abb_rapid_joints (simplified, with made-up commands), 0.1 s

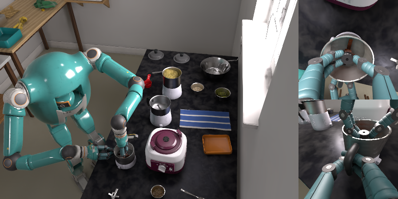R joints 48 43 -37 113 -117 37 -105, 498 14 48, 37 83 -41, 91 -41 -1, 0, tips 0 9 140, 12 -7 143, -12 -6 144. L joints 99 36 -62 77 -101 96 20, 562 46 81, -1 0 -100, 75 -66 -1, 18, tips 0 18 145, 12 -18 146, -12 -18 146. Torso joints 403. Base. Camera 1322 -363 1244, -57 45 -69, 66 75 -6
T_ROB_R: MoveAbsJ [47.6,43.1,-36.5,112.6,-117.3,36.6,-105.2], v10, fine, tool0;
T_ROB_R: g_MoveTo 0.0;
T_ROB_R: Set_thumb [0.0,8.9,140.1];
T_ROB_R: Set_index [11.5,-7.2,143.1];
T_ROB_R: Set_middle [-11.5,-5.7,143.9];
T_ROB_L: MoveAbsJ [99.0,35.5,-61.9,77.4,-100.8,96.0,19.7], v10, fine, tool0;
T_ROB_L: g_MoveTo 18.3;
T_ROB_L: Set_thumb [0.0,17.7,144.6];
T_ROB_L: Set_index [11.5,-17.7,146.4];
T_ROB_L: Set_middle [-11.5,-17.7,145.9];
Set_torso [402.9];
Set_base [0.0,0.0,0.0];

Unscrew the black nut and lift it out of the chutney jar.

T_ROB_R: MoveAbsJ [47.7,43.1,-36.4,112.7,-117.4,36.7,-105.1], v10, fine, tool0;
T_ROB_R: Set_thumb [0.0,13.7,137.1];
T_ROB_R: Set_index [11.5,-12.8,140.0];
T_ROB_R: Set_middle [-11.5,-12.9,139.9];
T_ROB_L: MoveAbsJ [97.6,35.0,-59.3,77.8,-102.7,97.5,47.3], v150, fine, tool0;
T_ROB_L: g_MoveTo 3.7;
T_ROB_L: Set_thumb [0.0,0.7,137.6];
T_ROB_L: Set_index [11.5,-3.7,141.3];
T_ROB_L: Set_middle [-11.5,-4.7,140.9];
Set_base [0.0,-0.2,0.0];
